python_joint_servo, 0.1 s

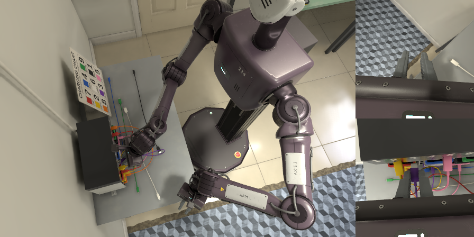R joints 38 -4 -46 76 19 -91 38, 619 25 204, 46 -11 -88, -23 -97 0, 14. L joints 74 62 -106 111 -49 -52 156, 492 318 119, 51 28 -81, 48 -88 0, 21. Torso joints 812. Base. Camera 566 312 1255, -21 -30 -93, -88 48 4
right.servo_j([0.661, -0.072, -0.805, 1.324, 0.335, -1.580, 0.669])
right.gripper.move(0.014)
left.servo_j([1.292, 1.090, -1.849, 1.942, -0.862, -0.903, 2.717])
left.gripper.move(0.021)
torso.move(0.812)
base.move(0.000, 0.000, 0.000)

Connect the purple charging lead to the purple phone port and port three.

right.servo_j([0.665, -0.077, -0.798, 1.312, 0.332, -1.574, 0.666])
right.gripper.move(0.000)
base.move(0.000, 0.000, -0.001)
